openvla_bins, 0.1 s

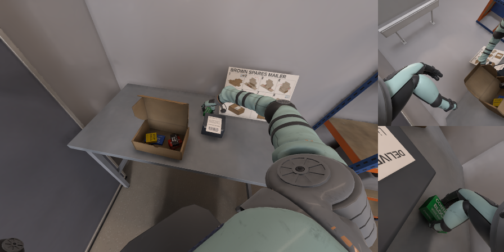R 124 -94 832, 2 54 84, -91 -33 24, 35, tips 13 14 105, 17 61 105, 3 61 105. L -407 5 241, 37 3 93, -41 90 13, 65, tips 12 0 105, 18 -78 105, 4 -78 105. Base. Head -30 43. Camera 571, 5 -66 -75

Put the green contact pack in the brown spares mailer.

128 124 123 128 128 128 64 128 128 128 128 128 128 128 128 128 128 128 128 128 128 128 206 128 128 128 128 128 128 128 128 128 128 128 128 128 128
